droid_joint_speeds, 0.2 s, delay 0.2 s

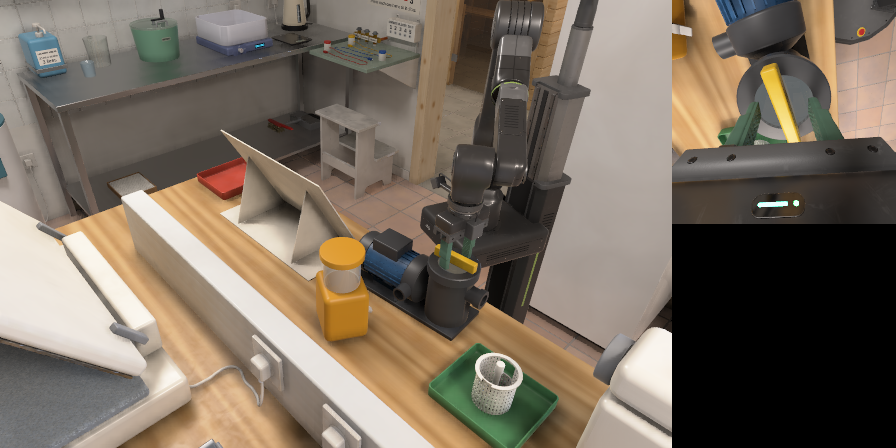R joints -56 24 89 0 68 -47, 362 330 176, -1 0 -100, -98 -21 1, 55. Torso joints 472. Base. Camera 918 1028 854, -30 -76 -57, -93 37 0

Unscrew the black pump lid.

[0.00, 0.00, 0.00, 0.00, 0.00, 1.94, 0.00, 0.000, 0.000, 0.000, 0.00]
